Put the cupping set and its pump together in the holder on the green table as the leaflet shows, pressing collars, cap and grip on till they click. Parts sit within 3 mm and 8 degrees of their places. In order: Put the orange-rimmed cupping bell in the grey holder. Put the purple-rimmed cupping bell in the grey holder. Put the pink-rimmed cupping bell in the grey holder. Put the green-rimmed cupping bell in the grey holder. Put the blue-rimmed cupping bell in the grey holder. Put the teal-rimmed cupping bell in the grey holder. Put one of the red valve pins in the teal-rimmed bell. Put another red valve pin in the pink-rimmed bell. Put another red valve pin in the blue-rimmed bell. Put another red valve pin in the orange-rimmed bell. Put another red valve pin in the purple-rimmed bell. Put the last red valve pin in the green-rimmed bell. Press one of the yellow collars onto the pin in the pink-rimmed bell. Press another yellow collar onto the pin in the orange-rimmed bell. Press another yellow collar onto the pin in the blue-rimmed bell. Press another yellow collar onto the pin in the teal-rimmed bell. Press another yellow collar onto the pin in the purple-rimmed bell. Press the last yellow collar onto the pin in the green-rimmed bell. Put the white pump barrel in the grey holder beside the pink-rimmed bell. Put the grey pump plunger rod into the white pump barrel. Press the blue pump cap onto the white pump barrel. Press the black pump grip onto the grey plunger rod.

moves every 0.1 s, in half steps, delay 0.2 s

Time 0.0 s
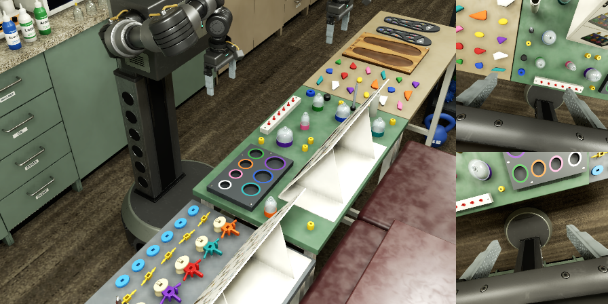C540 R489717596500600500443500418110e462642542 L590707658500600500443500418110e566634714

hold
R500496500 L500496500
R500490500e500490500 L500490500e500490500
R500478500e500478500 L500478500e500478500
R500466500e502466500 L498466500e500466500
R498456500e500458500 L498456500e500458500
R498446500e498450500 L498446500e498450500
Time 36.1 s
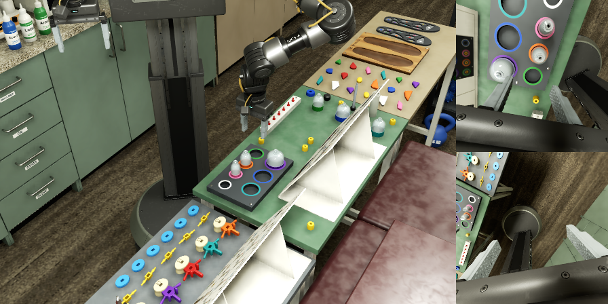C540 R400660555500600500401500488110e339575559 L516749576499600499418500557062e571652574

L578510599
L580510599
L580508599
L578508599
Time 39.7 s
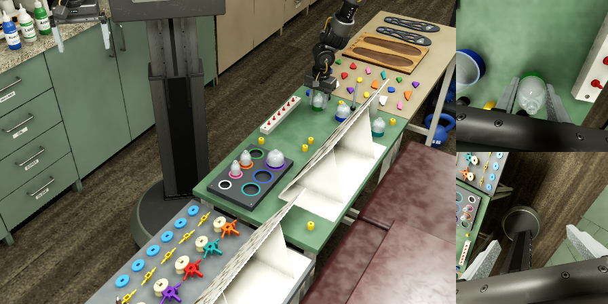C540 R399660555500600500401500488110e339575559 L579777652500600500417500557041e604648647

L482466478
L460466452
L438478429
L423488413
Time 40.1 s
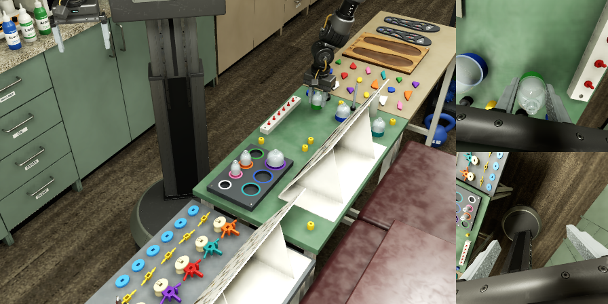C540 R400660555500600500401500488110e339575559 L577773650500600500417500556041e605646648

L423490409
L423490409
L423490411e485540430
L423490411e479544418
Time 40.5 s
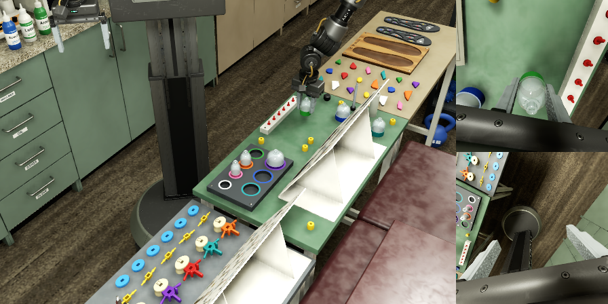C540 R399660555500600500401500488110e339575559 L563770634500600500417500556041e604649642

L423490409e471546407
L423490409e464546402
L423490411e457544393
L423490411e448540389
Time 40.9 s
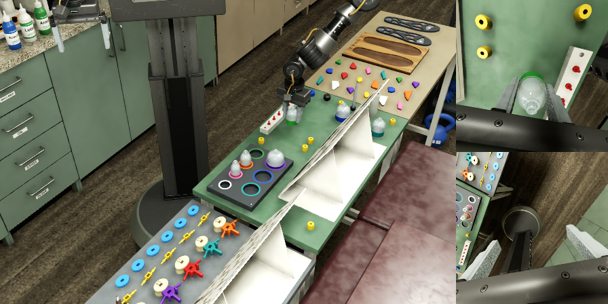C540 R399660555500600500401500488110e340575559 L548768617499600500417500556041e600657628

L423490411e439536386
L423490411e434528387
L421490409
L423490411
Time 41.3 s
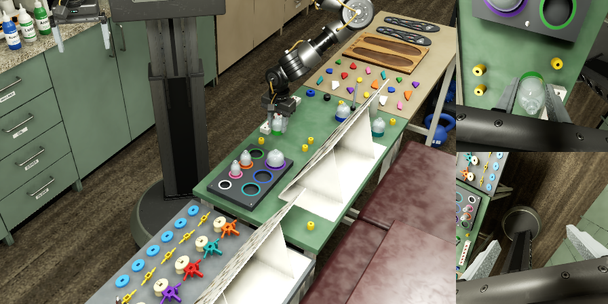C540 R399660555500600500401500488110e340575559 L534766601499600500418499557041e591664609

L426492415
L443506436
L461518458
L483520480498500500500
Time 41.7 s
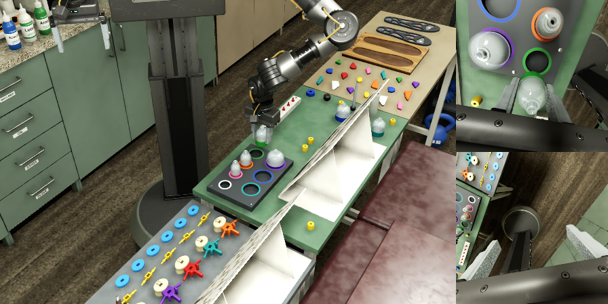C540 R399660555500600500401500488110e340575559 L520765584499600500418499557041e578668590

hold
L500502500
hold
hold
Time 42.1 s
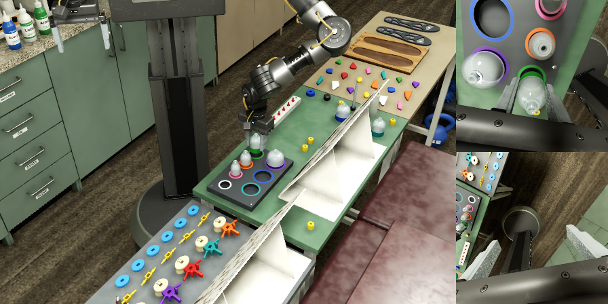C540 R399660555500600500401500488110e339575559 L516768580499600500418500557041e572671585

L500512500
L500524500
L500530500
L500524500
